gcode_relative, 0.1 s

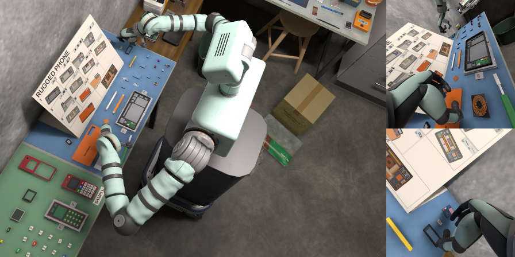R 513 -258 858, 0 0 -100, 99 13 0, 13, tips 14 21 90, 14 57 92, 5 36 62. L 374 195 863, -1 0 -100, -65 76 0, 14, tips 14 -21 91, 14 -58 92, 5 -36 62. Base. Camera 80 625 2297, -1 -40 -92, -91 -38 17

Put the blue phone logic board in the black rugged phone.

T1 G91 G1 X21.2 Y-1.2 Z-7.6 A0.0 B0.1 C-3.4 S13.1
T2 G91 G1 X0.0 Y0.0 Z0.0 A0.0 B0.0 C0.0 S13.7
